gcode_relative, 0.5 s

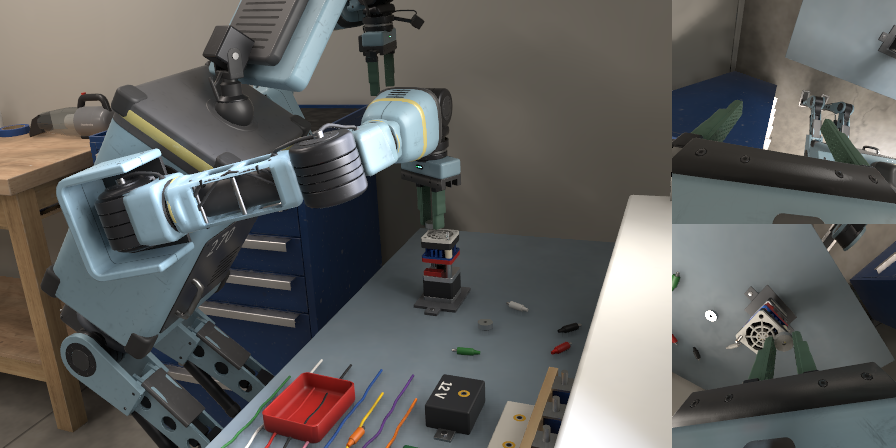R 487 77 148, -1 0 -100, -81 59 1, 25. L 308 417 342, 0 0 -100, 0 -100 0, 110. Base. Camera 783 -1174 599, -34 88 -33, 94 33 -9

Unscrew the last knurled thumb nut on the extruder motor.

T1 G91 G1 X-0.1 Y0.0 Z0.4 A0.0 B0.0 C-28.1 S39.5
